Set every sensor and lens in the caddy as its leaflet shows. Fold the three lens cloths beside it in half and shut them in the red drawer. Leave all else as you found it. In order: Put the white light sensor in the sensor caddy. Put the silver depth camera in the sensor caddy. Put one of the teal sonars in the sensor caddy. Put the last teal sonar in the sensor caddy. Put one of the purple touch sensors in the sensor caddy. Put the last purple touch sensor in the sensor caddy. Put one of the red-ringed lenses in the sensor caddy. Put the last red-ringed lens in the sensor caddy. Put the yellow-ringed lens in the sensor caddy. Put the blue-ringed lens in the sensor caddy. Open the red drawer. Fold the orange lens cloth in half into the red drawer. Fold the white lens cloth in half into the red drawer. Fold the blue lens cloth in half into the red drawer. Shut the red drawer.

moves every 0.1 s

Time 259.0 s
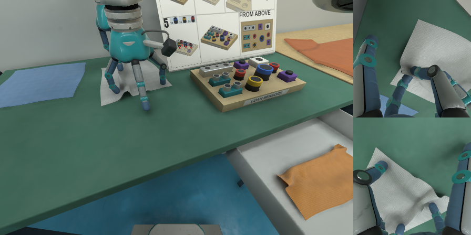C546 R477546325499600504405500468101t500441622i594500611m500555623r406500611e543491292 L457541356500600496598500518000t500505621i575500622m500493620r424500622e417477299 E500546

Rt500506501i503500497m500503500
Rt500507501m500492502
R499498499t500505501i502500498m500489502
Rt500505501
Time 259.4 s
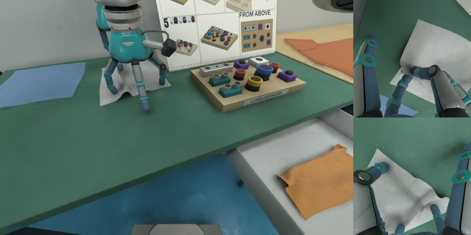C546 R477546325499600504405501468103t500444623i594500610m500561622r406500611e543491292 L457541356500600496598500518000t500505621i575500622m500493620r424500622e417477299 E500546

R499499499t500501501m500493501
Rt500511500i501500499m500479500r499500499
R499499499t500522498i498500502m500466496r502500502
Rt500522498i496500504m500467495r505500504
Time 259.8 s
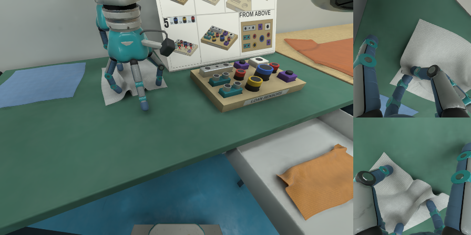C546 R476546325499600504405500468072t500455623i592500612m500541623r408500612e542491292 L457541356500600496598500518000t500505621i575500622m500493620r424500622e417477299 E500546

Rt500513498i495500504m500482496r506500504
R499499499t500512498i495500504m500490498r505500504
Rt500507499i495500503m500497501r505500504
Rt500503500i497500502m500501502r505500503
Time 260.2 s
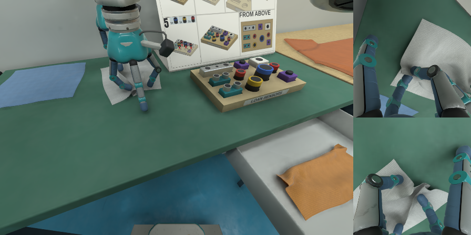C546 R476546325499600504405500468035t500473621i586500617m500521619r413500616e542491292 L457541356500600496598500518000t500505621i575500622m500493620r424500622e417477299 E500546

Rt500493502i506500495m500513504r494500495
Rt500484502i508500494m500521503r492500494
Rt500478502i508500493m500527502r491500493
Rt500476500i507500495m500528500r493500494
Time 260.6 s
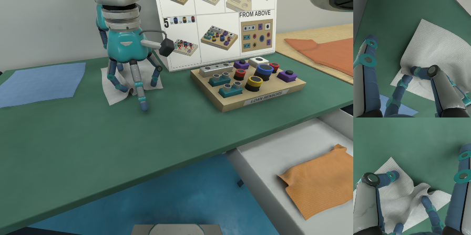C546 R476546325499600504405500468057t500463623i591500613m500533623r410500613e542491292 L457541356500600496598500518000t500505621i575500622m500493620r424500622e417477299 E500546

Rt500480499m500526499
Rt500493500m500521498
Rt500501500m500514497
Rt500504501m500501500
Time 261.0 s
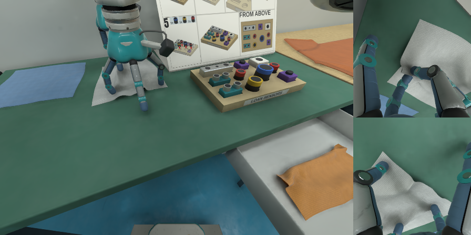C546 R476546325499600504405500468106t500443623i596500609m500562622r404500609e542491292 L457541356500600496598500518000t500505621i575500622m500493620r424500622e417477299 E500546

R500499499t500504500m500493501
Rm500491502
R500497499t500504500m500493501
R499495499
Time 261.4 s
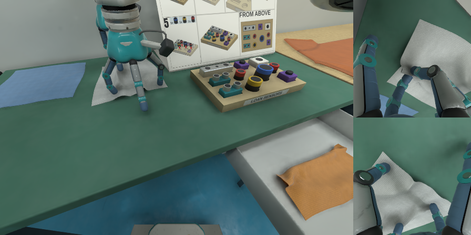C546 R476546324499600504405501468097t500446623i596500609m500556623r404500608e542491292 L457541356500600496598500518000t500505621i575500622m500493620r424500622e417477299 E500546

R499494500500501501500t500501500
R499494500t500499500
R500496500500501500500
hold
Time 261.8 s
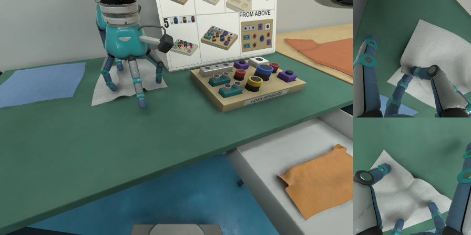C546 R475544325499600504405500469094t500447623i596500609m500554623r404500608e542490292 L457541356500600496598500518000t500505621i575500622m500493620r424500622e417477299 E500546

hold
R500498499t500503500m500496500
Rt500511500m500488500
Rt500511500m500487500
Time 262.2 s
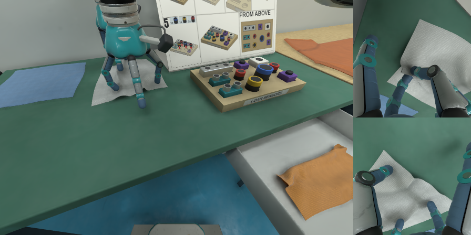C546 R475544325499600504405500469081t500453623i596500609m500547623r404500608e542490292 L457541356500600496598500518000t500505621i575500622m500493620r424500622e417477299 E500546

R499499499t500508500m500488500
Rt500504500m500488500
Rt500505500m500488500
Rt500511500m500488500
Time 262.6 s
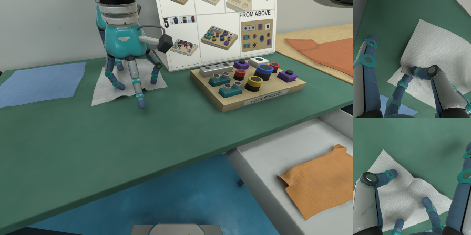C546 R475544325499600504405500469059t500461623i596500609m500533623r404500608e542490292 L457541356500600496598500518000t500505621i575500622m500493620r424500622e417477299 E500546

Rt500512500m500495500
Rt500511500m500495500
Rt500505500m500496500
Rt500502499m500496499
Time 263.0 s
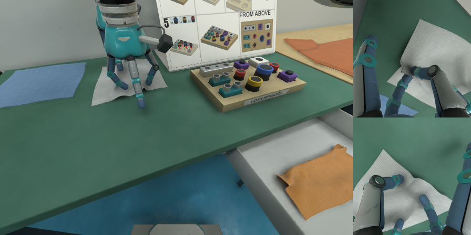C546 R475544325499600504405500469041t500473623i596500609m500527623r404500608e542490292 L457541356500600496598500518000t500505621i575500622m500493620r424500622e417477299 E500546

Rt500507498i497500502m500489497r502500502
Rt500502499i500500501m500497499r500500501
Rt500505499i498500502m500493498r502500502
Rt500498501i502500499m500505502r499500499
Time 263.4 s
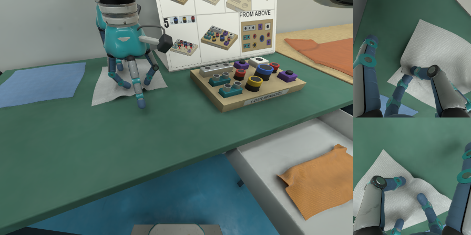C546 R475544325499600504405500469031t500476622i595500610m500521621r404500609e542490292 L457541356500600496598500518000t500505621i575500622m500493620r424500622e417477299 E500546

R499498499m500505502
hold
R498498498
hold
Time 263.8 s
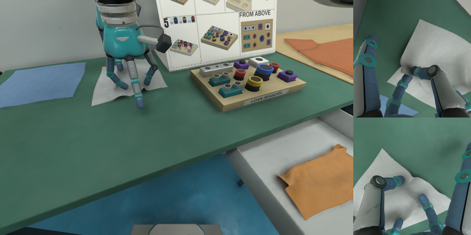C546 R475544324499600503405500469037t500475623i596500609m500525623r406500610e541490292 L457541356500600496598500518000t500505621i575500622m500493620r424500622e417477299 E500546

R499499499
R499499499
hold
R498498498
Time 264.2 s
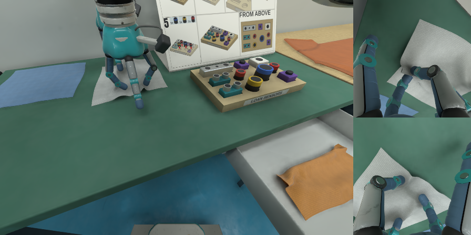C546 R474544324499600504405500469038t500475623i596500609m500526623r406500610e541490292 L457541356500600496598500518000t500505621i575500622m500493620r424500622e417477299 E500546

hold
R499499499
R499499499
R499499499
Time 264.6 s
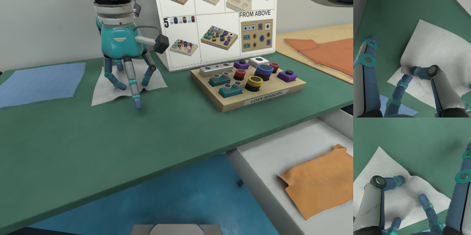C546 R473544324499600504405500469038t500475623i596500609m500526623r406500610e540490292 L457541356500600496598500518000t500505621i575500622m500493620r424500622e417477299 E500546

R499499499
R499500499
hold
R499499499
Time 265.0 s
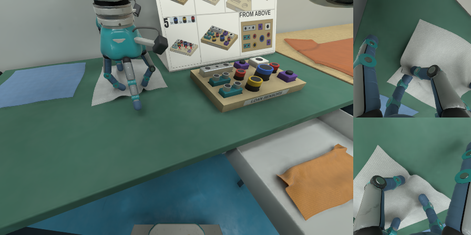C546 R473545324499600504405500469038t500475623i596500609m500526623r406500610e540490291 L457541356500600496598500518000t500505621i575500622m500493620r424500622e417477299 E500546

R499499499
R499500499
hold
R500500498
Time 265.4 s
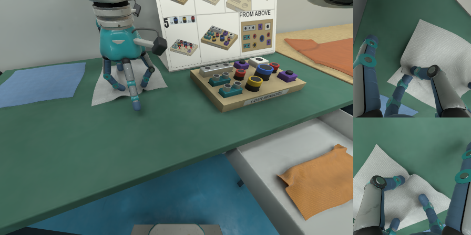C546 R473545324499600504405500469038t500475623i596500609m500526623r406500610e539490291 L457541356500600496598500518000t500505621i575500622m500493620r424500622e417477299 E500546

hold
R500499499
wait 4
R499500499
R499501499
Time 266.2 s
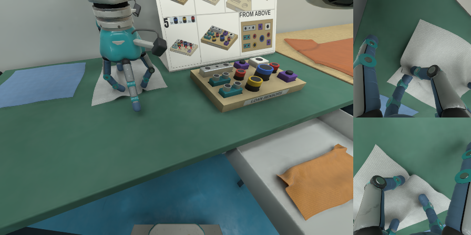C546 R473545324499600504405500469038t500475623i596500609m500526623r406500610e539490291 L457541356500600496598500518000t500505621i575500622m500493620r424500622e417477299 E500546

R500501499499500500500
R500501499
hold
hold
Rt500503500m500496500r498500498
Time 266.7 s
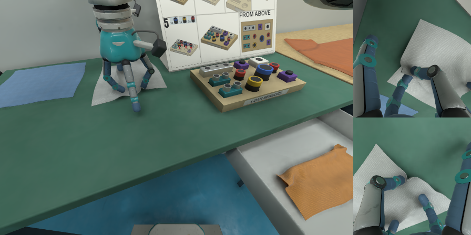C546 R472546324499600503405500469038t500475623i596500609m500525623r406500610e538490291 L457541356500600496598500518000t500505621i575500622m500493620r424500622e417477299 E500546

Rt500504500m500495500
hold
Rt500504500m500494500
Rt500504501m500494500
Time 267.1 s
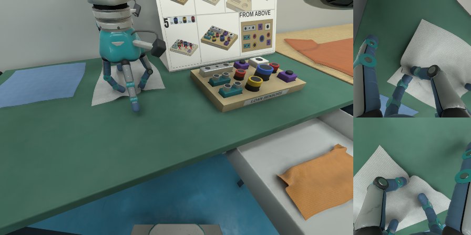C546 R472546324498600503405499469032t500478623i596500609m500524624r406500611e538490291 L457541356500600496598500518000t500505621i575500622m500493620r424500622e417477299 E500546

Rt500504500m500499499
Rt500505500
Rt500506499m500500499
Rt500505500
Rt500505498m500492498r498500498
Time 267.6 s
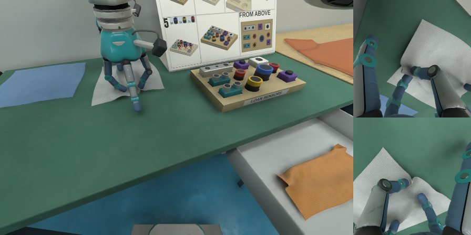C546 R473546324499600503405500469026t500483623i596500609m500522623r406500611e538490291 L457541356500600496598500518000t500505621i575500622m500493620r424500622e417477299 E500546

Rt500514492i497500502m500479490r501500500
Rt500522486i495500504m500469481r503500502
Rt500519487i495500504m500473482r505500504
Rt500511493i495500504m500484490r504500503
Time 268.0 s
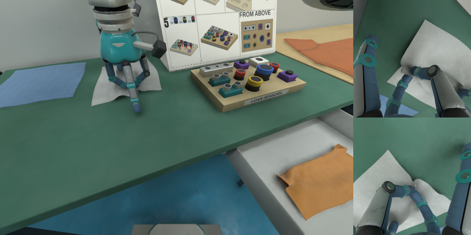C546 R472546324499600503405500469000t500496617i592500612m500504614r411500615e538490291 L457541356500600496598500518000t500505621i575500622m500493620r424500622e417477299 E500546

Rt500493507i504500497m500509509r492500493
Rt500494506m500509508
Rt500498504m500506506
Rt500503502i502500498m500500502
